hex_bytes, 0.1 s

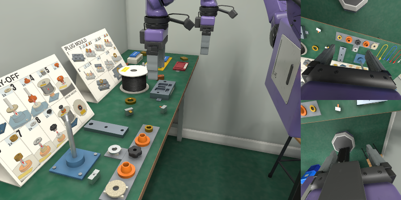R 213 261 913, 0 100 0, 23 0 97, 94. L 17 255 666, 0 100 0, -23 0 -97, 94. Base. Camera 553, 0 48 88, 100 1 0

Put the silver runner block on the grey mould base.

8008018017FE8007FF0008007FF7FF8008008026CF800800800
